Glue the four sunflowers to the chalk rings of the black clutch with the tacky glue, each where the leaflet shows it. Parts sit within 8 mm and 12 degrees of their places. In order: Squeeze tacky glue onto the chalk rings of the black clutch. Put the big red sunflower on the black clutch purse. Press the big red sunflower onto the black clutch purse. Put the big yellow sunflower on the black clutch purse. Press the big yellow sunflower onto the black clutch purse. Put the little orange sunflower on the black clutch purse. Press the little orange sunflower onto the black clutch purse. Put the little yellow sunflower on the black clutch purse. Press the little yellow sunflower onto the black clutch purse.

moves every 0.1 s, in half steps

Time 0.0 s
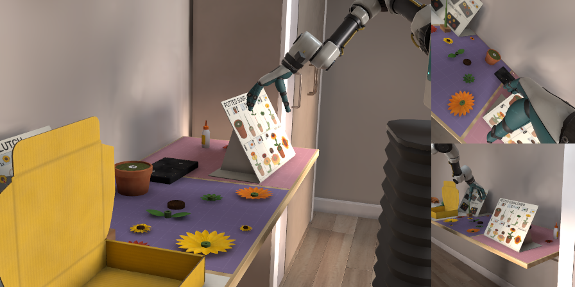C514 R540576680500600500401500514096t515488623i521606624m504606625r487607622l472604602e630485700

R499498497t500501500i500499500m500499500r500499500l500499500
R496494495501496503500t500512501i500488501m500488500r500488500l500491505
R485490493501488505500t500512501i500486501l500492504
R477486491502476508500t500514501i500487500m500488500r500489500
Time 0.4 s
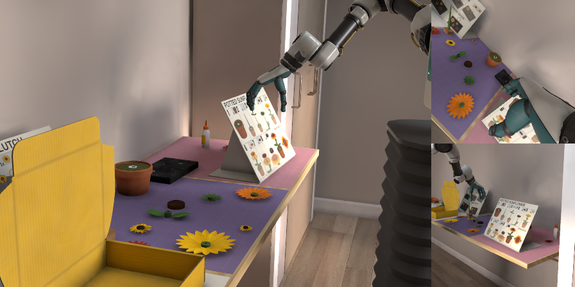C514 R538575680498600500400498508080t515499624i521593625m504595625r487595622l472596607e630484700

R471484487503468511500t500512500i500489500m500488500r500488500l501489503
R471482482504464512500t500506500i500495500m500490500r500490500l500494502
R474482482505462510500t500505500i500496500m500495500r500496500l500495501
R481484481505462510500t500503500m500500499r500498500l499500499
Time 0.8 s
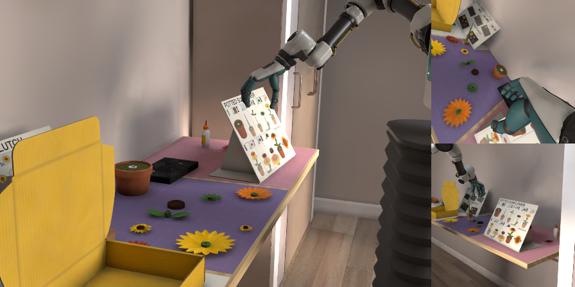C514 R532572677490599502402490482061t515509624i521585625m504585625r488586622l473583611e627483698

R485488482505462508500t500511500i500494500m500499500l499502499
R492490483506460506500t500503500i500498500m500498500l499503498
R496492484507460504500t500498500i500501500
R500496484506462501500
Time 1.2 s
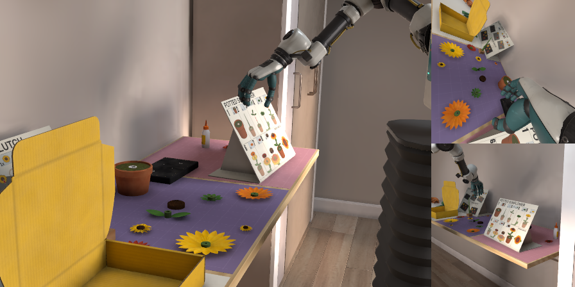C514 R530571674485599503412488455056t515512625i521583625m504583625r488584622l473583611e624482697

R505498484507462500500
R513502487508462498500
R516502489507462497500
R520504491506462494500
